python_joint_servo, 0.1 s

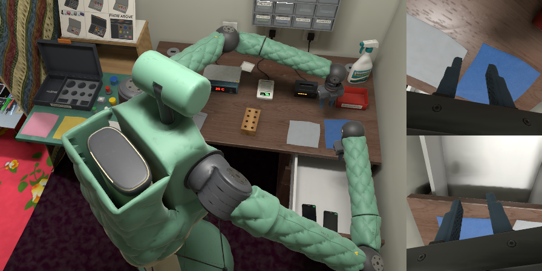R joints 42 49 -51 111 54 -95 -8, 733 -288 269, 14 -3 -99, -82 56 -14, 35. L joints 80 17 -94 76 82 -81 -60, 882 -42 287, 0 0 -100, 87 -50 0, 35. Torso joints 697. Base. Camera -247 -638 1673, 33 49 -81, 79 -62 -5
right.servo_j([0.738, 0.850, -0.883, 1.931, 0.948, -1.666, -0.144])
right.gripper.move(0.035)
left.servo_j([1.404, 0.297, -1.647, 1.320, 1.438, -1.406, -1.052])
left.gripper.move(0.035)
torso.move(0.697)
base.move(0.000, 0.000, 0.000)

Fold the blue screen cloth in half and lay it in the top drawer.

right.servo_j([0.766, 0.789, -0.893, 1.854, 0.947, -1.689, -0.132])
left.servo_j([1.393, 0.234, -1.643, 1.219, 1.440, -1.401, -1.167])
